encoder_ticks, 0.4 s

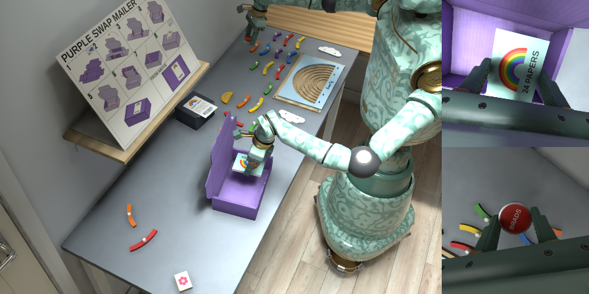R joints 43 55 -24 73 94 -99 13, 534 -505 98, 25 8 -97, 28 -96 0, 48. L joints 69 37 -65 81 90 -94 47, 597 231 104, 24 -9 -97, -35 -94 0, 74. Torso joints 336. Base. Camera 731 1205 1272, -2 -67 -74, -100 4 -1
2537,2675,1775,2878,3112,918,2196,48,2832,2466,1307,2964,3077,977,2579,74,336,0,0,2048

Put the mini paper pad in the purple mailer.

2536,2676,1775,2878,3113,918,2195,38,2761,2413,1300,2863,2975,1098,2495,64,336,0,0,2048
